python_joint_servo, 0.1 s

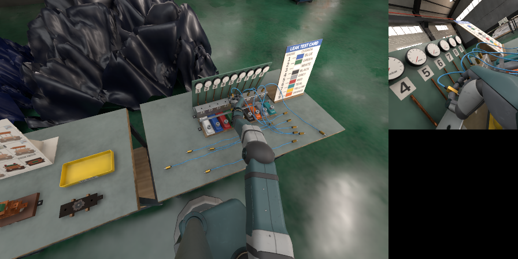R joints -62 81 52 -35 78, 433 773 890, -15 96 -23, 98 18 8, 0, tips 19 39 106, 18 62 107, 7 45 62. Torso joints 631. Base. Head 70 60. Camera -38 235 1566, 17 47 -87, 94 -34 0
arm.servo_j([-1.079, 1.412, 0.909, -0.613, 1.361])
arm.gripper.move(0.000)
arm.move_thumb(0.019, 0.039, 0.106)
arm.move_index(0.018, 0.062, 0.107)
arm.move_middle(0.007, 0.045, 0.062)
torso.move(0.631)
base.move(0.000, 0.000, 0.000)
head.move(1.226, 1.046)

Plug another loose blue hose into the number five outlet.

arm.servo_j([-1.078, 1.425, 0.902, -0.614, 1.362])
arm.move_thumb(0.020, 0.058, 0.093)
arm.move_index(0.022, 0.044, 0.096)
